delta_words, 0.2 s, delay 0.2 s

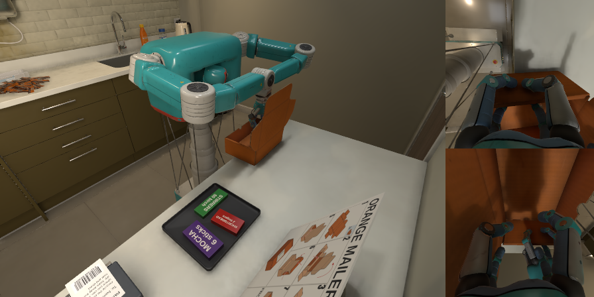R 166 462 821, 17 96 21, -12 -19 97, 58, tips 0 -23 123, 46 0 123, 0 49 123, -48 0 123. L 182 528 913, 8 99 -10, 99 -7 10, 28, tips 0 13 119, 15 0 118, 0 -28 120, -26 0 120. Base. Camera 1377, -2 58 81, 100 3 0

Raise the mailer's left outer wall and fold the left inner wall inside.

R right 22 up 1 away 12 tipaway 3 cw 1 tipright 2 close 7t500508500i500500500m500500500r500500500 L right 0 tipaway 0 close 15t500486491i478500485m500524489r524500488 B500500500
